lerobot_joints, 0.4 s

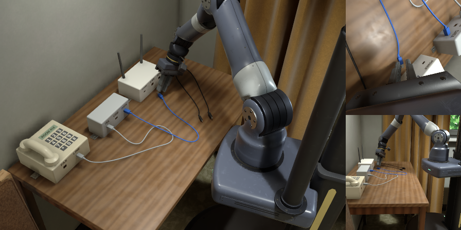R joints 45 59 77 33 53 -31, 476 -282 825, 26 36 -90, 53 72 44, 16. Torso joints 523. Camera 64 867 1842, 22 -69 -69, -95 -32 2
{"j1.pos": 45.3, "j2.pos": 59.4, "j3.pos": 76.9, "j4.pos": 33.0, "j5.pos": 53.4, "j6.pos": -31.3, "grip.pos": 14, "t1.pos": 522.8}

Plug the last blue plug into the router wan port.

{"j1.pos": 45.8, "j2.pos": 60.4, "j3.pos": 76.2, "j4.pos": 33.1, "j5.pos": 53.1, "j6.pos": -31.5, "grip.pos": 14, "t1.pos": 522.8}
